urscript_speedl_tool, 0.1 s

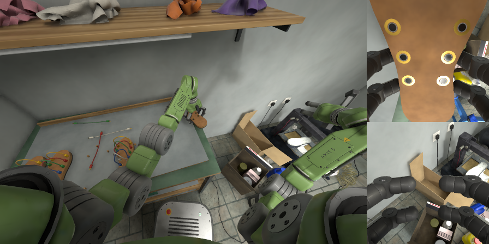R 583 395 374, 39 58 72, 88 0 -47, 22, tips 19 -19 131, 18 19 130, -18 19 131, -18 -19 131. L 77 595 507, 20 98 1, 82 -17 54, 60, tips 18 36 141, 18 -41 146, -18 -38 139, -18 36 139. Base. Camera 670, 0 78 62, 100 0 0

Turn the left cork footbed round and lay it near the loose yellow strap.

speedl(in_tool([0.000, 0.000, 0.000, 0.00, 0.00, 0.00]), a=5) # right
rq_move(211) # right
set_thumb([0.000, 0.000, 0.000]) # right
set_index([0.000, 0.000, 0.000]) # right
set_middle([0.000, 0.000, 0.000]) # right
set_ring([0.000, 0.000, 0.000]) # right
speedl(in_tool([-0.028, 0.109, -0.003, 0.27, 0.06, 1.07]), a=5) # left
rq_move(164) # left
set_thumb([0.000, 0.000, 0.000]) # left
set_index([0.000, 0.000, 0.000]) # left
set_middle([0.000, 0.000, 0.000]) # left
set_ring([0.000, 0.000, 0.000]) # left
set_base([0.000, 0.000, 0.00])
